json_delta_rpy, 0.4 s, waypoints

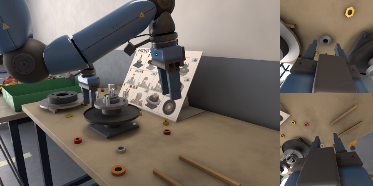R 465 -395 188, 14 -6 -99, -42 -91 -1, 47. L 461 70 49, 0 0 -100, 0 -100 0, 62. Base. Camera 41 -772 341, 62 74 -26, 76 -65 -2

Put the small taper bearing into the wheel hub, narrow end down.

{"right": {"position": {"x": -0.3, "y": -0.1, "z": 0.1}}, "left": {"position": {"x": 0.5, "y": 4.4, "z": -27.6}, "rotation": {"roll": 0.1, "pitch": 0.1, "yaw": 0.0}}, "base": {"forward": -0.1, "left": 0.0, "turn_left": 0.0}}
